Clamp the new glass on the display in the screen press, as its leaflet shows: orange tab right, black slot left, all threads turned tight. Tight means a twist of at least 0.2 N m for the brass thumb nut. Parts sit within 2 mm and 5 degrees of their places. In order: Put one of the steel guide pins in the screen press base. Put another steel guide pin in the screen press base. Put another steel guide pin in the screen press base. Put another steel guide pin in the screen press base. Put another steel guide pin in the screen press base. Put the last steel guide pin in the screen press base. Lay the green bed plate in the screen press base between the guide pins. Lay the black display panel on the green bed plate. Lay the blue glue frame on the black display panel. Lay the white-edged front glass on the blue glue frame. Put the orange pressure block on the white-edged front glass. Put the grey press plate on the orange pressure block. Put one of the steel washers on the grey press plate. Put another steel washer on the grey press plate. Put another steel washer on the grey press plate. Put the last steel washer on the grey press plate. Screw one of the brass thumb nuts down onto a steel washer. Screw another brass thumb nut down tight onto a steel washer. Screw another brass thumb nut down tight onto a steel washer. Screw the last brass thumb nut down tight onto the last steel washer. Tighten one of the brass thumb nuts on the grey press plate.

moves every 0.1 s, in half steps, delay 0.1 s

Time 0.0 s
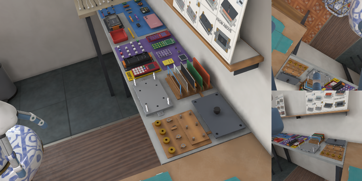C542 R398627358501600500463501593142t500418647i571541647m429541647e323562392

hold
R510512507500502500500t500506500i495497500m505497500
R526528516500506500500t500512500i490494500m510494500
R543548524500510500500t500511500i490494500m510494500
R555562529500514500500t500509499i491495499m509495499
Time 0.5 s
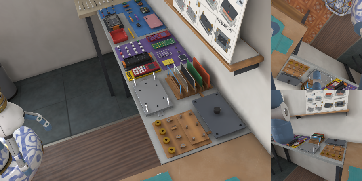C542 R401631360501600500465501594129t500427647i563536647m437536647e325562392

R561570535500516500500t500506500i491495500m509495500
R564572537500516500500t500505500i490495500m510495500
R564570537500516500500t500506500i490494500m510494500
R564572537500514497500t500507500i490494500m510494500
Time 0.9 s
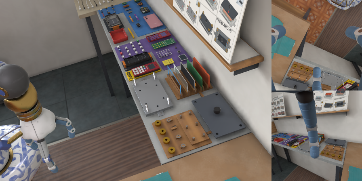C542 R414646368499600500476500597106t500436647i552530647m448530647e337562389

R561570535500514497500t500508500i490494500m510494500
R559566533500514497500t500508500i490494500m510494500
R551554528501512499500t500508500i490494500m510494500
R535538521501508499500t500508500i490494500m510494500
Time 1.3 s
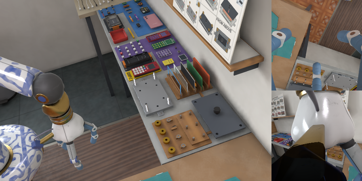C542 R427660375499600500486500599081t500446647i540523647m460523647e352564387

R519522512500506497500t500508500i489494500m511494500
Rt500511500i489494500m511494500
Rt500512500i489494500m511494500
R500498500500500500500t500512500i489494500m511494500
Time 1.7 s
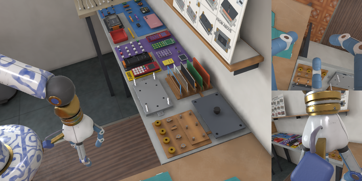C542 R430664378500600500490500599054t500457647i527516647m473516647e358566387

Rt500512500i489493500m511493500
R500500500t500513500i495497500m505497500
Rt500513500i495497500m505497500 B501500500
Rt500513500 B505502500
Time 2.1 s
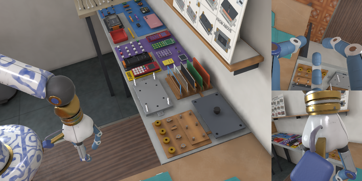C542 R430664378500600500490500599028t500473647i517510647m483510647e358566387

Rt500506497i489494495m511494495 B512504500
R501500501t500502499i498499499m502499499 B519507500
Rt500503499i497498498m503498498 B525509500
Rt500512496i489493493m511493493 B531510500
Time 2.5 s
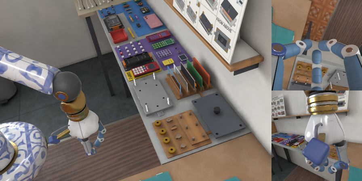C542 R435664382500600500490500599013t500482645i511506645m489506645e361566390

Rt500520491i478487485m522487485 B536512500
Rt500498502i505503503m495503503 B540514500
Ri508506505m492506505 B544515500
Ri508506504m492506504 B546515501
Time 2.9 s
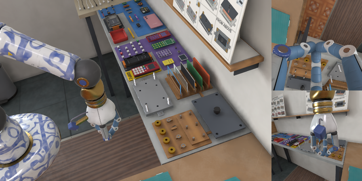C542 R448664393500600500490500599003t500489644i508503644m492503644e373566400

Ri504503502m496503502 B548516500
B548516500
B546516500
B545515500
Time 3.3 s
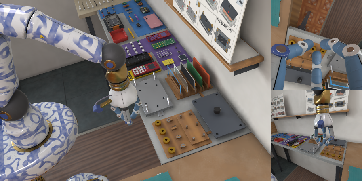C542 R464664406500600500490500599015t500484647i513508647m487508647e389566414

B542514500
B538513501
B533511500
B528509500
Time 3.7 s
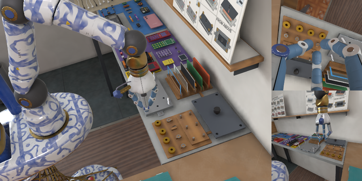C542 R478664418500600500489500599015t500484647i514508647m486508647e404566427

B522507500
B515505500
B508503500
hold
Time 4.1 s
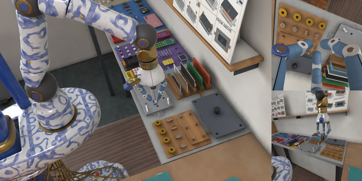C542 R484664424500600500490500599015t500484647i514508647m486508647e411566433

hold
hold
R520516508
R543534518
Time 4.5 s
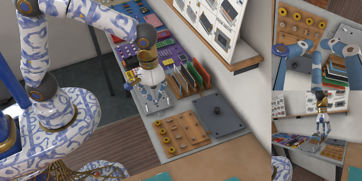C542 R485664424500600500490500599015t500484647i514508647m486508647e412566434

R563550526
R570558530
R565568527
R552572521
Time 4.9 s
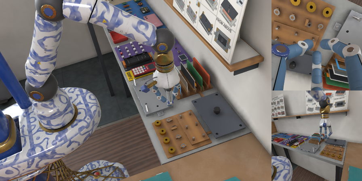C542 R498675430499600500490500599015t500484647i514508647m486508647e425572434

R530560512
R512542505
R501522501
hold
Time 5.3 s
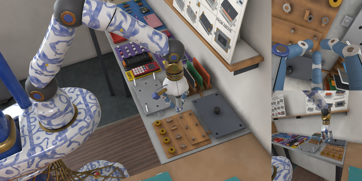C542 R503687432500600500490500599015t500484647i514508647m486508647e436579434

hold
hold
R506522500499500499500
R511544502
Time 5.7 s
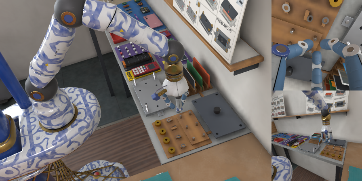C542 R504688432500600500490500599015t500484647i514508647m486508647e436579434

R513552504499502499500
R510548501
R506538500
R503526500499500499500t500503500i497499500m503499500
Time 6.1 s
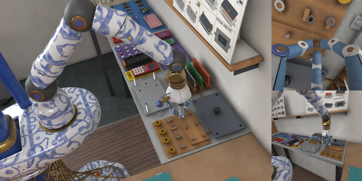C542 R506698433501600499491501600015t500484647i514508647m486508647e442584434

R500514500t500505500i495497500m505497500
R499506501t500505500
Rt500505500i495497500m505497500
Rt500505500i497498500m503498500
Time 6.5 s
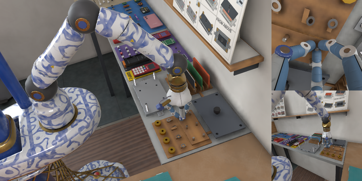C542 R506701433501600499491501600006t500489647i510506647m490506647e444586435

Rt500501499i497498498m503498498
R500496500t500504497i493496495m507496495
R500476500t500507496i489494493m511494493
R499452501t500509495i488494493m512494493
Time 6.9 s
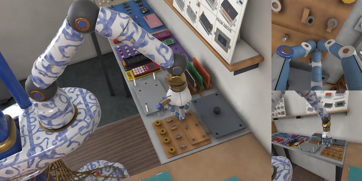C542 R506700433501600499491501600004t500490646i509505647m491505647e443586435

R488434510t500508496
R475430524
R455450543
R438478555
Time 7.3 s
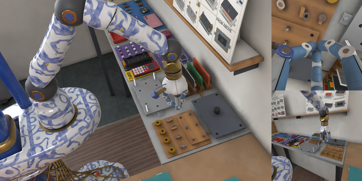C542 R502687436502600499491501600003t500491646i509505646m491505646e436579436

R431496562
R431506562
R445530550
R463552534
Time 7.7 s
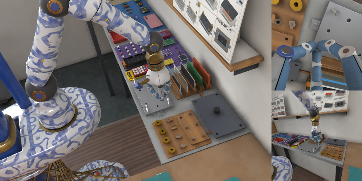C542 R488687449502600498490502600003t500491646i509505646m491505646e426572440

R482552516
R495536506
R499518501
hold
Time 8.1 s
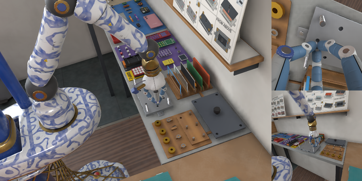C542 R485697452501600499491501600003t500491646i509505646m491505646e429574443

hold
hold
R499502499
R499506499
R499510499
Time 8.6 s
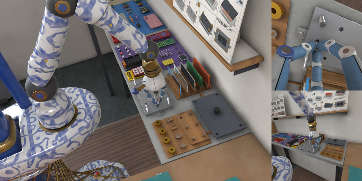C542 R484697452501600499490501600003t500491646i509505646m491505646e430575443

R500512500
R500510500
R500510500
R500512500
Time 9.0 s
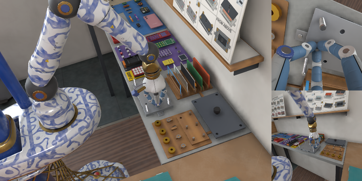C542 R484700452501600499490501600003t500491646i509505646m491505646e431576443

R500512500
R500508500
R500500500
hold
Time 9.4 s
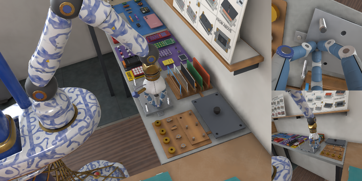C542 R485701452501600499490501600003t500491646i508505646m492505646e432576443

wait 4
Rt500506497i490496495m510496495
Rt500503499i496498498m504498498
Rt500499500i501500500m499500500
Rt500499500i501500500
Rt500498500i501501500m499501500
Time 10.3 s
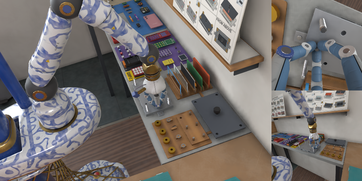C542 R484701452501600499490501600004t500490647i509505647m491505647e432576443

Rt500498500i502501500m498501500
Rt500496500i504502500m496502500
Ri504503500m496503500
Rt500498499
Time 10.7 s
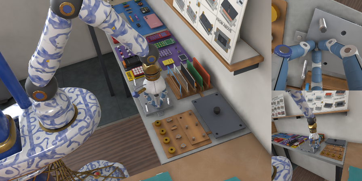C542 R484701452501600499490501600009t500487647i511506646m489506646e432576443

Ri503502500m497502500
R500498500
R500476500i501501500m499500500
R503448497i499500500m501500500
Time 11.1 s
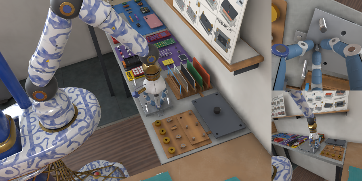C542 R484701452501600499490501600016t500485646i515508646m485508646e432576443

R518438478501502499500t500500501
R536444452500504500500t500499501
R553466429500506500500
R562486419500506500500
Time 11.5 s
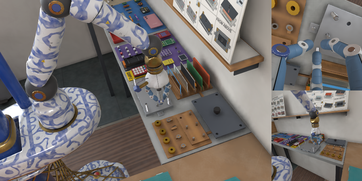C542 R490689446502600499492501600015t500485646i514508646m486508646e427573440

R565498416500508500500
R565500413500508500500
R561510417500506500500
R555526426499504499500
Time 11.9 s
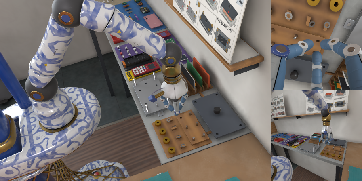C542 R503688428501600499498501600015t500484646i514508646m486508646e435578433

R538536451499504499500
R516536480
R503524497
R500510500
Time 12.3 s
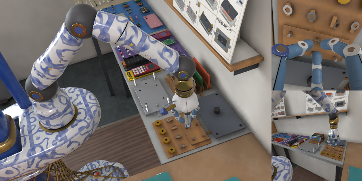C542 R510695419501600499500501600015t500484646i514508646m486508646e443586428

hold
hold
R501512501
R501524501
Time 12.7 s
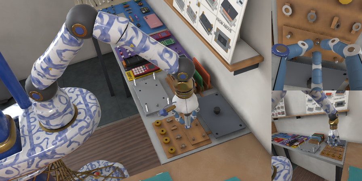C542 R510696419501600499500501600015t500484646i514508646m486508646e443586428

R501526501
R500520500t500502500i499499500m501499500
R500512500t500505500i497498500m503498500
R500506500
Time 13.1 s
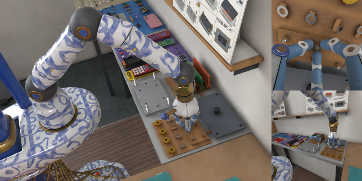C542 R510701419501600499500501600014t500485646i513508646m487508646e446588428

Rt500505500i497498500m503498500
Rt500505500i497498500m503498500
Rt500505500i497498500m503498500
R500494500t500501500i500499500m500499500
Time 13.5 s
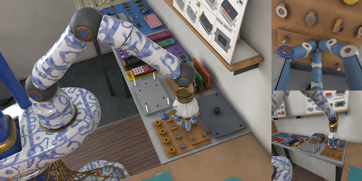C542 R510701419501600499500501600006t500491647i510506647m490506647e446589428

R500470500t500503497i496497497m504498497
R496442504t500506496i491495495m508495495
R481428523t500509495i489494494m511494494
R466432545t500508496
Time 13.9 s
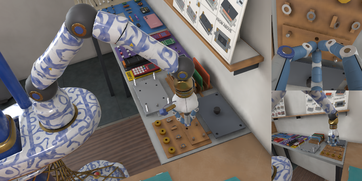C542 R510693420502600499500501600003t500492646i509505646m491505646e443586428

R452458570
R441484584
R435498590
R434500592
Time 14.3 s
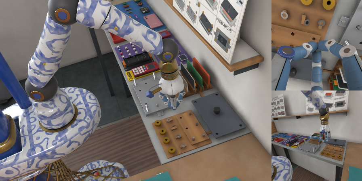C542 R499686435502600499500501600003t500492646i509505646m491505646e433577434

R435500590
R435500590
R435500590
R435500590
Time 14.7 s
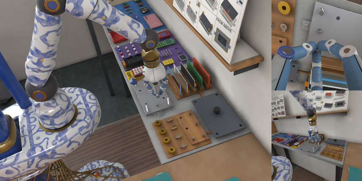C542 R485686454502600499500501600003t500492646i509505646m491505646e424571442

R435500590
R438504587
R446524576
R458546560500500500500
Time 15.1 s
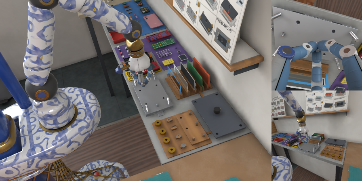C542 R471687473502600499500501600003t500492646i509505646m491505646e417568447

R476552535
R491542513
R500524500
hold
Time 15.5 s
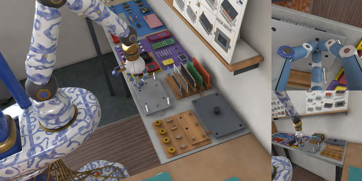C542 R466697480501600498500502600003t500492646i509505646m491505646e420571453

hold
hold
R500502500
R499506499501500501500
R499510499
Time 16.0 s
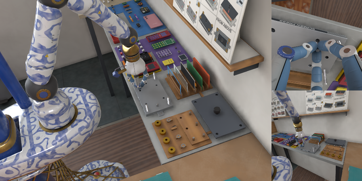C542 R466697479502600499500501600003t500492646i509505646m491505646e421572453

R500512500
R500512500
R500510500
R501510499
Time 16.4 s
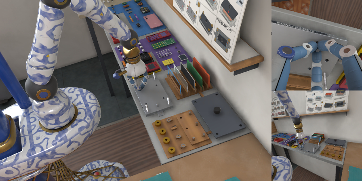C542 R466700479501600499500501600003t500492646i509505646m491505646e423573454

R501512499
R499510499
hold
R500500500
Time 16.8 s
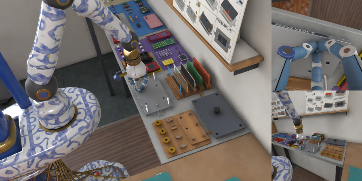C542 R466701479501600499500501600003t500492646i509505646m491505646e425573454

hold
hold
hold
hold
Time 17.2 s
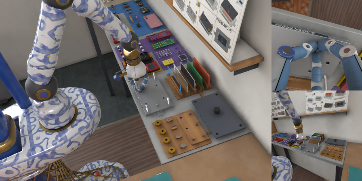C542 R466701479501600499500501600003t500492646i509505646m491505646e424573454

hold
Rt500504498i495497497m505498497
Rt500499500i499500500m501500500
Ri501500500m499500500
Rt500498500i501501500m499501500
Rt500498500i502501500m498501500
Rt500497500i503502500m497502500
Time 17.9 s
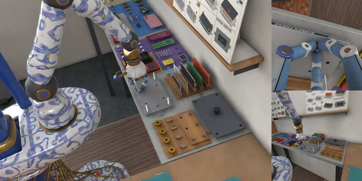C542 R466701479501600499500501600006t500490646i510506646m490506646e424573454

Rt500496500i504502500m496502500
Ri504502500
Ri503502500m497502500
Ri501501500
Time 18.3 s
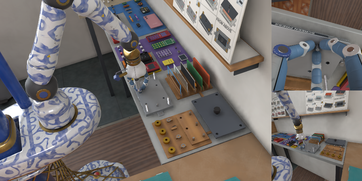C542 R466701479501600499500501600013t500487646i513507646m487507646e424573454

R500484500t500499500m499501500
R500456500i499500500m501500500
R509440484t500499500m502499500
R525442458500504500500i499499501m501499501
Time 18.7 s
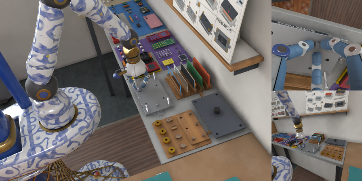C542 R466697479501600499500501600016t500486646i514508646m485508646e422572453

R543458433500508500500i500500501
R552480417500508500500t500499501
R559494410500508500500
R558500409499510501500
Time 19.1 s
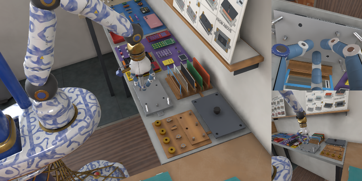C542 R474688467501600500504500600015t500485646i514508647m486508647e419569446

R558500409500510500500
R558500409499510499500
R558500409499510499500
R558500409499510499500
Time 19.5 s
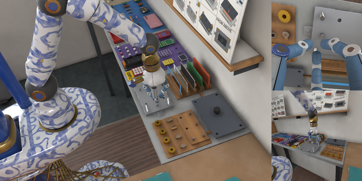C542 R487688447501600500511500599016t500484647i514508647m486508647e426572440

R558500409499508499500
R558500409499508499500
R560500409499510499500
R559498410499510499500
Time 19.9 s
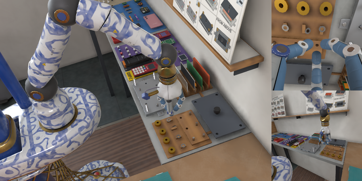C542 R500688428500600499518501598016t500484647i514508647m486508647e434577432

R556506413500510497500
R551522419500508497500
R537534439499506499500
R520540470
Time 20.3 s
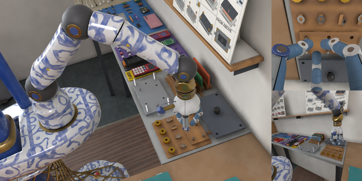C542 R512690409501600500524500597016t500484647i514508647m486508647e443586424

R507530493
hold
R500502500
hold
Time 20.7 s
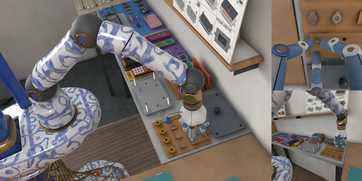C542 R514696405501600499526501597016t500484647i514508647m486508647e446591422

hold
R500512500
R499522501
R500524500
